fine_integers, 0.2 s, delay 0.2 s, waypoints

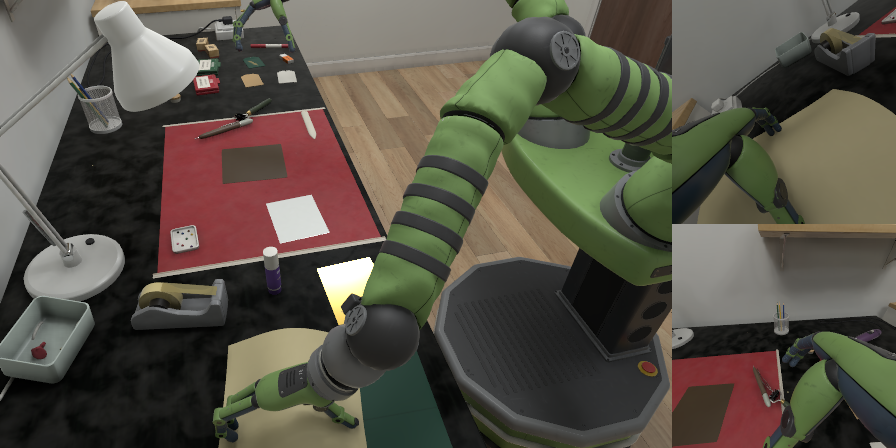R 678 -525 192, 19 46 -87, 93 -37 0, 118, tips 15 -28 141, 23 110 144, 6 110 144. L 771 382 3, 0 -2 -100, -99 15 -1, 118, tips 14 40 133, 23 -123 135, 6 -122 133. Camera 788 730 661, -17 -74 -65, -97 23 0
67841,-52529,19215,-23060,-15580,-6190,11810,1495,-2759,14074,2318,10977,14409,618,11040,14423,77072,38180,276,20371,-23783,272,11810,1420,4029,13288,2309,-12260,13478,617,-12192,13292

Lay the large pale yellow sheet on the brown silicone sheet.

67840,-52526,19214,-23064,-15580,-6180,11810,1502,-2769,14111,2312,10974,14400,610,10998,14417,75900,38453,76,20255,-23824,161,11810,1432,2129,14293,2213,-10589,14035,620,-11782,13546
